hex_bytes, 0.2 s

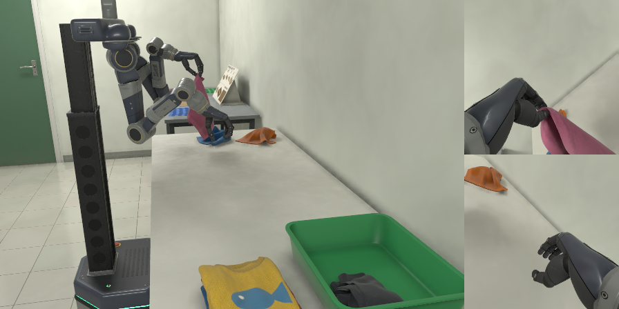R -57 415 1514, 8 100 3, 93 -9 37, 36, tips 15 21 124, 21 72 125, 4 72 125, -12 73 122, -27 75 109. L -156 210 1867, 49 87 -2, -87 49 2, 0, tips 14 -35 124, 17 -50 125, 4 -48 126, -12 -47 122, -28 -49 109. Base. Camera 1377, 0 31 95, 100 1 0

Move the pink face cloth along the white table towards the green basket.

8008008008008008009FC8008008008008008008008008008008008008008008008496E87198B180E82AFFF800800800800800800800800800800800800800800800800800800
